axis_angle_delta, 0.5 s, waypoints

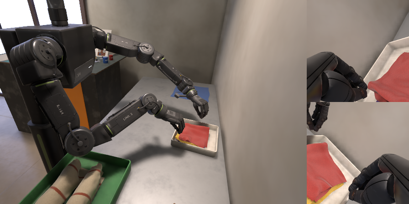R 567 -84 903, 29 4 -96, 96 -5 29, 0, tips 12 37 104, 18 45 105, 3 42 105, -11 42 102, -23 44 91. L 696 66 887, 25 -31 -92, -60 70 -40, 0, tips 12 -37 104, 18 -45 106, 3 -41 105, -10 -42 102, -23 -44 92. Base. Camera 494 -723 1383, -6 88 -48, 100 9 3

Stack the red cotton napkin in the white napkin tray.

right position: 3.7 1.4 -1.7; rotation: -0.05 0.64 0.76 3.3; thumb: 0.0 0.4 -0.2; index: 0.0 -0.2 -0.1; middle: 0.0 -0.2 -0.1; ring: 0.0 0.0 0.0; little: 0.0 0.1 0.0
left position: 1.0 -3.7 -2.5; rotation: 0.05 0.04 1.00 16.9; gripper: 0.0; thumb: 0.1 -0.4 -0.1; index: 0.0 0.3 -0.1; middle: 0.0 0.1 -0.1; ring: 0.0 0.0 0.0; little: 0.0 -0.1 0.0
base: 0.0 0.0 0.0
